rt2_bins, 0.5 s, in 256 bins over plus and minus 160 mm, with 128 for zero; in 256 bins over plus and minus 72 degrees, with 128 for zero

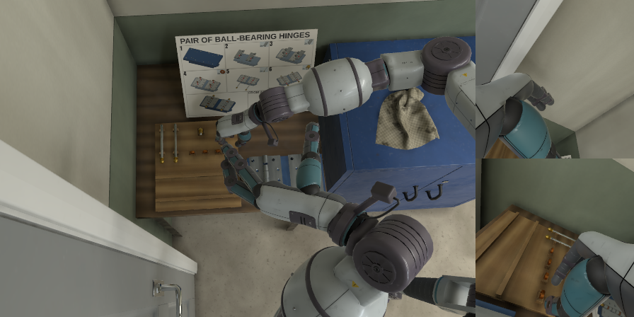R 752 -335 67, 1 11 -99, 98 22 3, 9, tips 21 37 152, 23 79 154, 8 54 92. L 617 -146 706, 43 -82 -37, -85 -51 15, 119, tips 21 14 152, 30 -130 154, 6 -130 154. Base. Camera 602 88 1385, 8 -27 -96, -96 -29 0

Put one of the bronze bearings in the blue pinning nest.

0 128 130 122 128 128 128 227 128 128 128 128 128 128 128 128 128 128 128 128 128 128 128 0 128 128 128 128 128 128 128 128 128 128 128 128
